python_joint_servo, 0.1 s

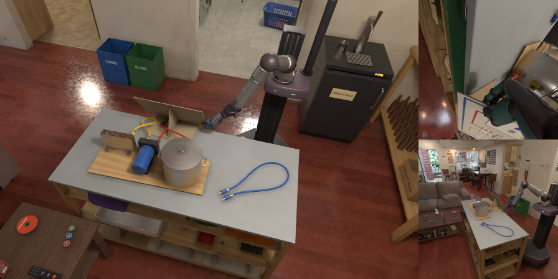R joints 21 62 -21 106 22 -35 -90, 429 -428 73, -15 -93 -33, 87 3 -49, 0, tips 13 39 123, 23 51 125, 4 51 125, -10 43 56, -22 41 51. Torso joints 749. Base. Camera 1651 -125 1325, -65 -14 -75, -26 97 4
arm.servo_j([0.361, 1.074, -0.365, 1.847, 0.385, -0.613, -1.564])
arm.gripper.move(0.000)
arm.move_thumb(0.013, 0.039, 0.123)
arm.move_index(0.023, 0.051, 0.125)
arm.move_middle(0.004, 0.051, 0.125)
arm.move_ring(-0.010, 0.043, 0.056)
arm.move_little(-0.022, 0.041, 0.051)
torso.move(0.749)
base.move(0.000, 0.000, 0.000)

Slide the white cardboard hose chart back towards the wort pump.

arm.servo_j([0.409, 1.077, -0.353, 1.810, 0.352, -0.596, -1.574])
arm.move_thumb(0.015, 0.063, 0.112)
arm.move_index(0.020, 0.039, 0.119)
arm.move_middle(0.005, 0.038, 0.117)
arm.move_little(-0.021, 0.041, 0.052)
